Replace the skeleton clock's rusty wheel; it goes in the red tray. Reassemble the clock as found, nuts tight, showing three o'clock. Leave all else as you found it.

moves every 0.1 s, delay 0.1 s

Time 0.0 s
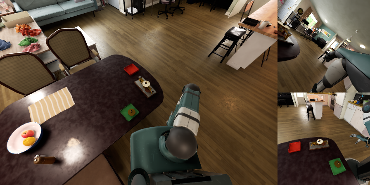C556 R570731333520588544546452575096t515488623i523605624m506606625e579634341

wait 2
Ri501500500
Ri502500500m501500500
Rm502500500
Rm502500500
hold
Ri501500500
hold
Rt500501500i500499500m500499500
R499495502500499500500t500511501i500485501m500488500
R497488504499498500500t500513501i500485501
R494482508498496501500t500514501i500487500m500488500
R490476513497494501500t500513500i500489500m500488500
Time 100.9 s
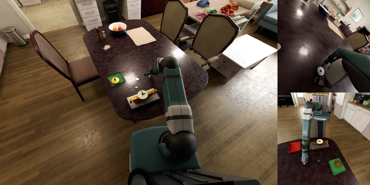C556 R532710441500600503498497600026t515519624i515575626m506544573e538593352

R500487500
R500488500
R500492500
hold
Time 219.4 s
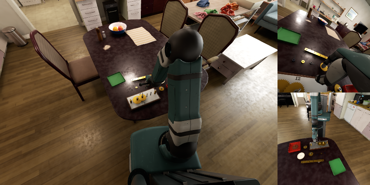C556 R517679389486599503504497600016t516525624i515569626m506544574e532546321

R522523544500498494500
R520524541500497494500
R518523536500497495500
R516521530501498496500
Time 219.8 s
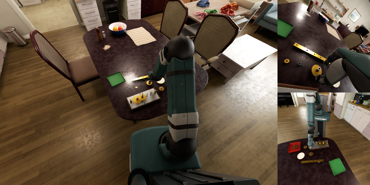C556 R526689407495600503499497600016t516525624i515569626m506544574e535558334

R512519523501498497500
R508518516500498497500
R505513509
R503506504
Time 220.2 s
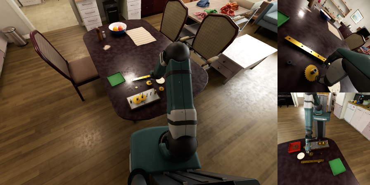C556 R531697416500600502497498600016t516525624i515569626m506544574e537568341

hold
hold
hold
R494505499500499500500
R489511499500498500500
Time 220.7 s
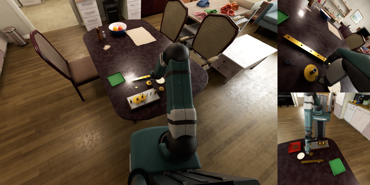C556 R531698417500600502497498600016t516525624i515569626m506544574e537570342

R491512499
R495510500501499500500
R497506500
hold
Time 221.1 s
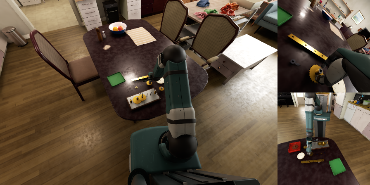C556 R528702416500600503494497600016t516525624i515569626m506544574e536573344

hold
hold
Rt500505500i500494500
hold
Rt499504500i500493499
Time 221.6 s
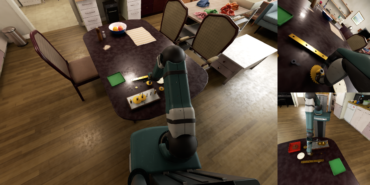C556 R527703417500600503494497600015t516526624i515568626m506544574e535574344

Rt499504500i500493500
hold
Rt500504500i501495500
Rt501500500i500496500
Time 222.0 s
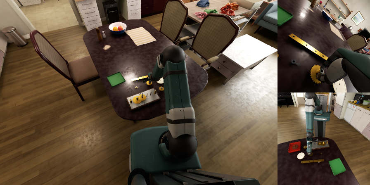C556 R527703417500600503494497600006t515531624i516560626m506544574e535574344

Rt501506498i501493497m500500499
Rt501512496i502487495m500500497
Rt501517495i503484494
Rm500500497
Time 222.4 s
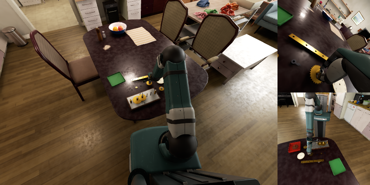C556 R527703417500600503494497600004t515532624i516557625m506544573e535574344

R500499500m500500497
R500498500i502485494m500500497
R500496500t502515495m500500497
R500493499
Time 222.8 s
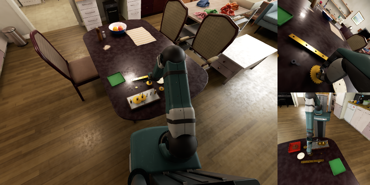C556 R527702417500600503494497600003t514533624i516557626m506544569e535573344

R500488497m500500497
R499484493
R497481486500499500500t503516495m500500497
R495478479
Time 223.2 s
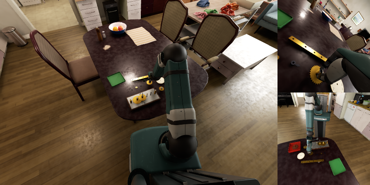C556 R527698415500600503494497600003t514532624i516556626m506544566e535569342

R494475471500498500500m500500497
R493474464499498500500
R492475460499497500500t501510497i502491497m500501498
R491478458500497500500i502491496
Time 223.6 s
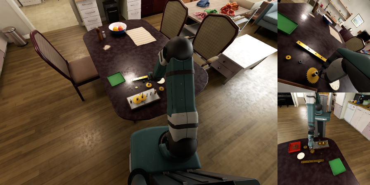C556 R525688403500600503492497600000t516539622i517550623m506544563e534558333

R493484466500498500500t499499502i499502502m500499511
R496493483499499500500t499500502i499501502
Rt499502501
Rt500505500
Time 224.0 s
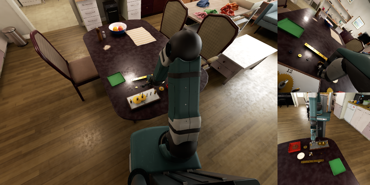C556 R522681390500600504488496599000t515538624i517552625m506543571e533549325

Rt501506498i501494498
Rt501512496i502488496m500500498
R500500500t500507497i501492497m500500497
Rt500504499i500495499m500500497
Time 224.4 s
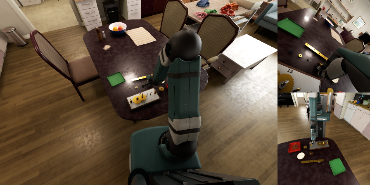C556 R522681390500600503488497599000t515541624i517551626m506544573e533549325

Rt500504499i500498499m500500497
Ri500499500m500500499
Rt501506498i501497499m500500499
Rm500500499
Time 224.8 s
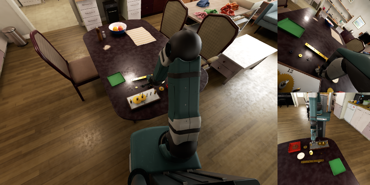C556 R522681390500600503488497599000t515540625i517552626m506544570e533549325

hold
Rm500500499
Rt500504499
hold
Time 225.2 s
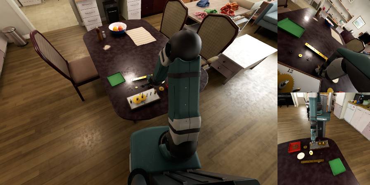C556 R522681390500600503488497599000t515541624i517552626m506544569e533549325

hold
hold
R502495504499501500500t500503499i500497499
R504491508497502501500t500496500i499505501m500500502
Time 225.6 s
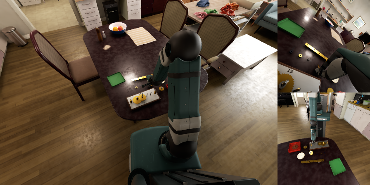C556 R522681390500600503488497599000t515541624i517552626m506544568e533549325

R508493514494504501500t500486500i498515501m500500504
R511499521492506501500t500483500i498520501m500500505
R514506527490508502500i499514499m500500504
R516511531489509502500
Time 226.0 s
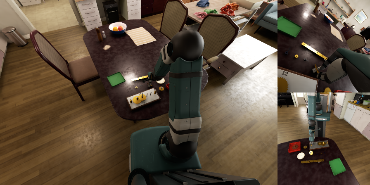C556 R525679396498600495494505600009t515530624i515564627m506544572e535549325

R517514532488509502500
R516517530489509502500
R514518527491508502500t501500500
R512518522492507501500
